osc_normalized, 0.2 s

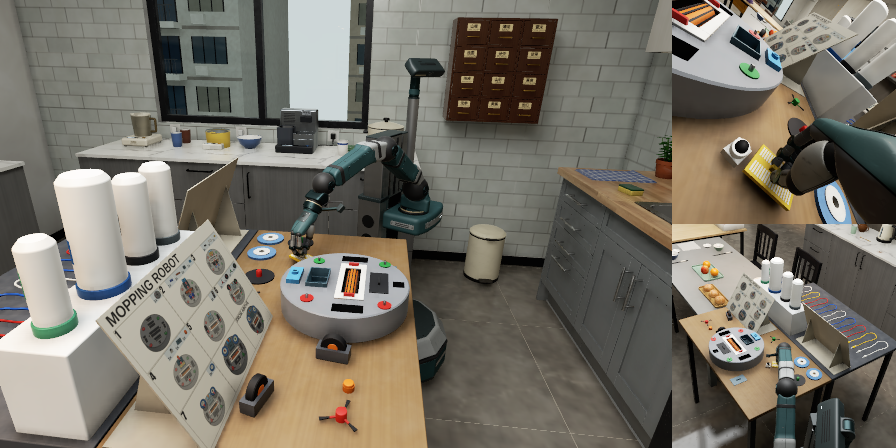R -11 -728 898, 0 0 -100, -12 -99 0, 1, tips 15 40 124, 23 56 125, 6 56 125. Base. Camera 756 -1708 1495, -51 78 -37, 83 55 2

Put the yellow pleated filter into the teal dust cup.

[0.041, 0.002, 0.249, 0.000, 0.000, 0.018, 1.00, 0.000, 0.000, 0.000, 0.000, 0.000, 0.000, 0.000, 0.000, 0.000, 0.000, 0.000, 0.000]
